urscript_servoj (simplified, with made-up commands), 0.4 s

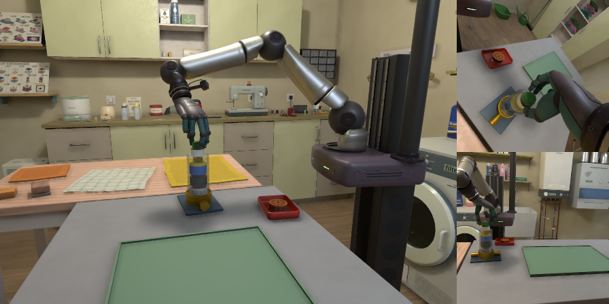R joints 21 47 36 66 8 89 -115, 560 69 1019, 1 0 -100, -53 85 0, 38, tips 15 20 124, 24 73 125, 7 73 125, -10 40 66, -22 39 59. Torso joints 664. Base. Camera 549 941 1187, -9 -97 -22, -100 10 0
servoj([0.3749, 0.8196, 0.6322, 1.1483, 0.1422, 1.5490, -2.0013])
rq_move(155)
set_thumb([0.015, 0.020, 0.124])
set_index([0.024, 0.073, 0.125])
set_middle([0.007, 0.073, 0.125])
set_ring([-0.010, 0.040, 0.066])
set_little([-0.022, 0.039, 0.059])
set_torso([0.664])
set_base([0.000, 0.000, 0.0000])

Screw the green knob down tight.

servoj([0.2013, 0.9670, 0.6789, 0.8981, -0.1758, 1.9551, -2.4977])
rq_move(154)
set_index([0.024, 0.072, 0.125])
set_little([-0.021, 0.039, 0.059])
set_base([0.000, 0.000, 0.0001])
